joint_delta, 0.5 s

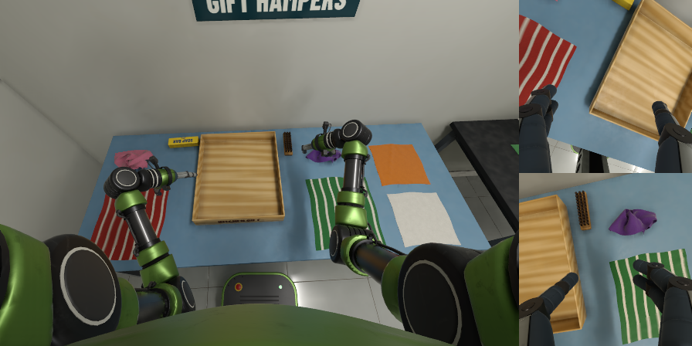R joints 11 15 91 43 -92 82, 626 -240 275, 34 0 -94, -5 -100 -1, 75, tips 0 -47 145, 12 46 147, -12 46 147. L joints 29 -6 116 49 -94 90, 475 319 284, 34 0 -94, 39 -91 14, 126, tips 0 75 145, 12 -74 147, -12 -74 147. Torso joints 835. Base. Head 0 60. Camera 95 -2 1023, 50 0 -87, 0 -100 0

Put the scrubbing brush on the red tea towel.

R500497507500498501499t500500500 L502497504501498499500 B610528513 E500500
